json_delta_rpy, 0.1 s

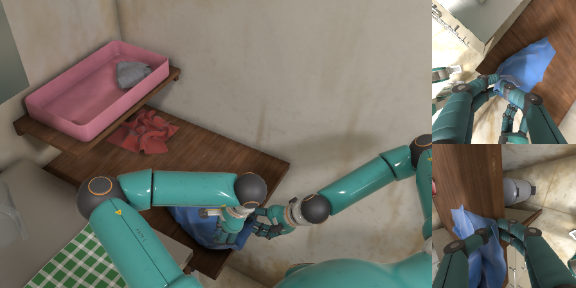R 465 -27 819, 47 44 -77, -56 -52 -64, 3, tips 0 -23 144, 12 -4 144, -12 -2 145. L 398 105 943, 31 17 -94, 95 -17 28, 0, tips 0 -5 143, 12 -14 146, -12 -13 145. Base. Camera -221 311 1848, 70 -22 -68, -28 -96 2

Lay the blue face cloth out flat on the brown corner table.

{"right": {"position": {"x": 0.6, "y": 0.6, "z": 2.2}, "grip": 0.00}}
